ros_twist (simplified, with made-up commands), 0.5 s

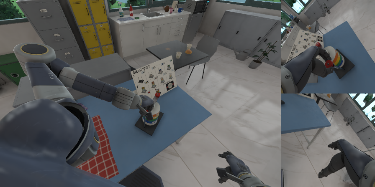R 352 -267 902, 0 1 -100, 100 0 0, 96, tips 15 -12 123, 21 102 125, 4 107 125, -12 107 122, -28 105 102. L 375 165 1022, 0 0 -100, -97 25 0, 24, tips 16 -27 124, 23 -65 125, 6 -66 125, -10 -43 56, -22 -42 51. Base. Head 30 48. Camera 100 41 1512, 58 33 -75, 50 -87 0

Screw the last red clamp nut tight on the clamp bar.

right_twist: {linear: {x: 0.000, y: 0.000, z: 0.000}, angular: {x: 0.00, y: 0.00, z: 0.00}}
right_gripper: {position: 0.096}
right_thumb: {thumb_x: 0.000, thumb_y: 0.000, thumb_z: 0.000}
right_index: {index_x: 0.000, index_y: 0.000, index_z: 0.000}
right_middle: {middle_x: 0.000, middle_y: 0.000, middle_z: 0.000}
right_ring: {ring_x: 0.000, ring_y: 0.000, ring_z: 0.000}
right_little: {little_x: 0.000, little_y: 0.000, little_z: 0.000}
left_twist: {linear: {x: -0.003, y: 0.002, z: -0.001}, angular: {x: 0.01, y: -0.01, z: -0.98}}
left_gripper: {position: 0.009}
left_thumb: {thumb_x: 0.000, thumb_y: -0.003, thumb_z: -0.002}
left_index: {index_x: 0.000, index_y: 0.004, index_z: -0.002}
left_middle: {middle_x: -0.001, middle_y: 0.002, middle_z: 0.000}
left_ring: {ring_x: 0.000, ring_y: 0.000, ring_z: 0.000}
left_little: {little_x: 0.000, little_y: 0.000, little_z: 0.000}
cmd_vel: {linear: {x: 0.000, y: 0.000}, angular: {z: 0.000}}
head: {pan: 0.00, tilt: 0.00}
